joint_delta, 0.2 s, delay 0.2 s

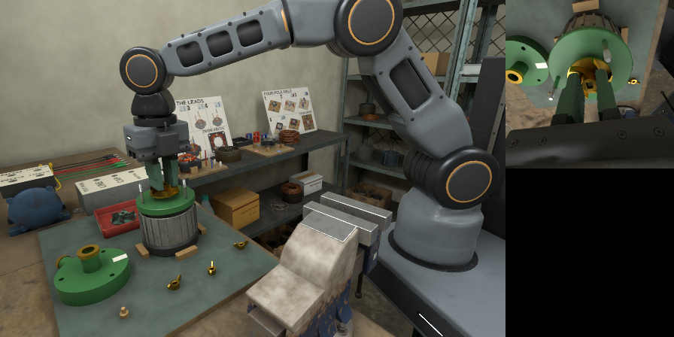R joints 15 31 76 0 73 -130, 567 -142 1065, 1 0 -100, -90 -43 -1, 18. Torso joints 499. Base. Camera 546 368 1259, -26 -90 -34, -96 29 -2

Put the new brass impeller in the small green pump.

R500502508500489500482 B500500500
